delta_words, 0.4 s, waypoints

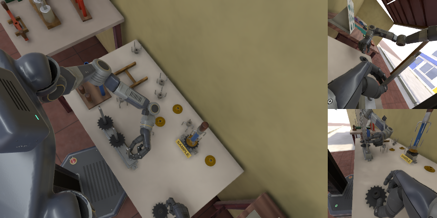R 127 1159 -24, -54 84 1, 2 0 100, 25, tips 17 19 106, 17 75 107, 6 44 74, -10 40 66, -21 39 60. L -41 1079 220, -76 20 -62, -62 4 78, 5, tips 15 -36 124, 24 -56 125, 6 -56 125, -10 -43 56, -21 -39 55. Base. Camera 1946, 9 92 38, 99 -10 0

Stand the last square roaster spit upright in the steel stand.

R left 3 down 4 tipaway 0 open 1t500499501i500500500m500500500r500500499l500500500 L right 1 down 2 tipaway 0 close 5t501485495i498507497m500508496r500500500l501500500 B500500500
